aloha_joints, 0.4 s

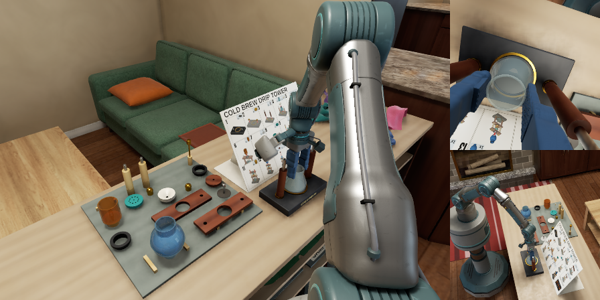R joints 34 48 90 0 43 -47, 538 -336 99, -1 1 -100, -22 97 1, 49. Torso joints 229. Base. Camera -33 223 713, 73 -39 -56, -47 -88 0
[0.586, 0.829, 1.573, 0.007, 0.746, -0.817, 0.54, 0.229, 0.000, 0.000, 0.000]

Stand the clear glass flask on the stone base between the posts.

[0.585, 0.822, 1.578, 0.008, 0.749, -0.817, 0.67, 0.229, 0.000, 0.000, 0.000]
